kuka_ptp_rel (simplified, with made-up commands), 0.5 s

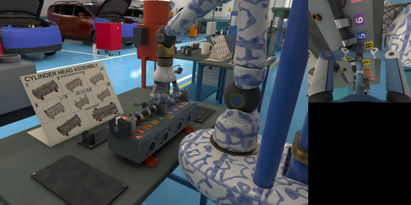R joints 3 -3 2 133 0 50 -140, 351 -5 179, 0 0 -100, -76 65 0, 18, tips 0 -17 132, 15 8 132, -15 9 132. Torso joints 511. Base. Camera -86 712 507, 52 -77 -37, -82 -57 2

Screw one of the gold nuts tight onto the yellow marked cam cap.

PTP_REL {A1 -0.95, A2 0.07, A3 -0.84, A4 0.00, A5 -0.06, A6 -0.04, A7 -22.94}
GRIP(6.6)
SET_thumb({thumb_x 0.0, thumb_y 4.3, thumb_z 0.0})
SET_index({index_x -4.1, index_y -2.1, index_z 0.1})
SET_middle({middle_x 4.6, middle_y -3.2, middle_z 0.2})
